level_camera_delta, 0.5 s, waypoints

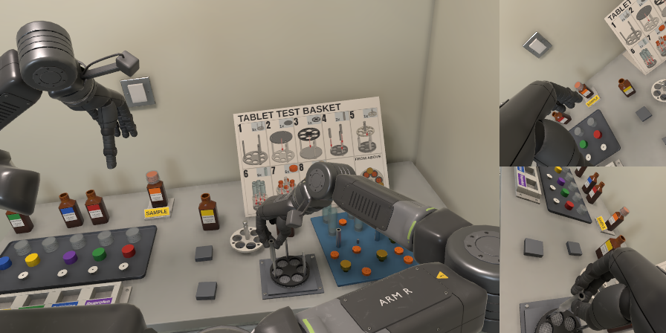R -16 589 655, -12 99 4, -83 -12 55, 1, tips 15 39 124, 24 58 126, 6 53 125, -10 42 56, -22 42 51. L -272 314 642, 0 100 0, -2 0 -100, 96, tips 15 12 123, 21 -106 124, 4 -106 125, -13 -107 122, -28 -104 102. Base. Camera 721, -6 51 86, 99 11 0

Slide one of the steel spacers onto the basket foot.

R502501499500500500499t500507498i498492497m500501500r500500500l501500500 L500500500 B500500500
